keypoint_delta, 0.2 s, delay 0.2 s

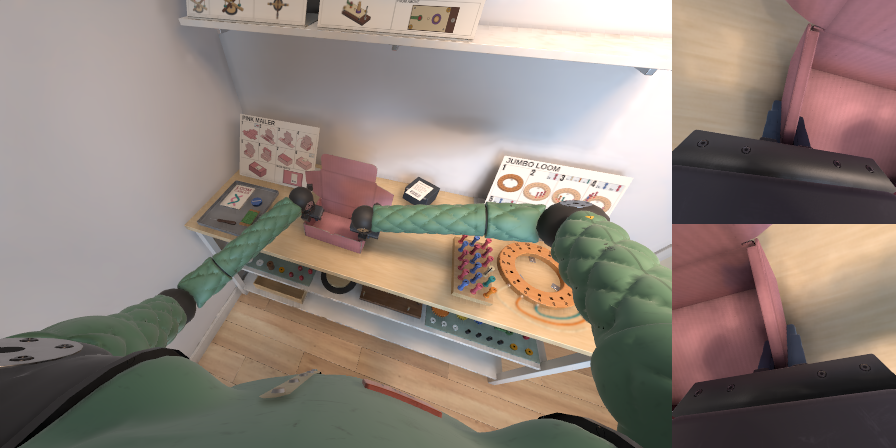R 126 777 581, 15 92 36, 92 0 -38, 10. L -94 776 676, 15 91 38, 93 0 -36, 9. Head 8 50. Camera 800, 0 77 64, 100 0 0

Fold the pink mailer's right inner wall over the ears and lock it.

R501519499474496517529497494 L500508499533499492470499515
